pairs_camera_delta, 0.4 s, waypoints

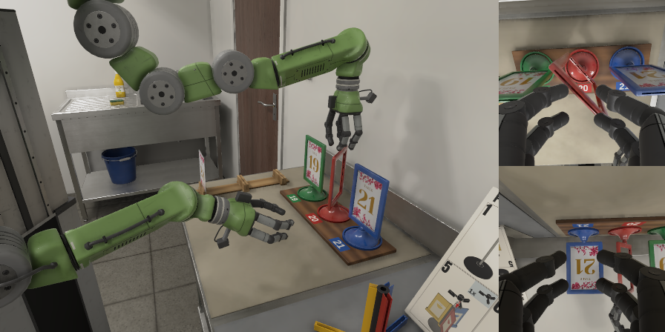R 75 137 743, 87 25 42, -31 -37 88, 33, tips 18 -24 146, 18 25 147, -18 24 147, -18 -24 146. L 260 -66 883, 1 92 39, 26 38 -89, 29, tips 18 23 147, 18 -23 146, -18 -23 147, -18 23 146. Base. Camera 541, -2 -92 -40

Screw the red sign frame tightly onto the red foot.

R: position x=+0 y=+0 z=+0 grip=-1 thumb thumb_x=+0 thumb_y=+0 thumb_z=-1 index index_x=+0 index_y=+0 index_z=+0 middle middle_x=+0 middle_y=+0 middle_z=+0 ring ring_x=+0 ring_y=+1 ring_z=+0 | L: position x=+1 y=+0 z=+0 rotation rx=-0.4 ry=-23.5 rz=-10.5 grip=+1 index index_x=+0 index_y=+0 index_z=+0 middle middle_x=+0 middle_y=+0 middle_z=+0 ring ring_x=+0 ring_y=+0 ring_z=+0 | base forward=+0 left=+0 turn_left=+0.0
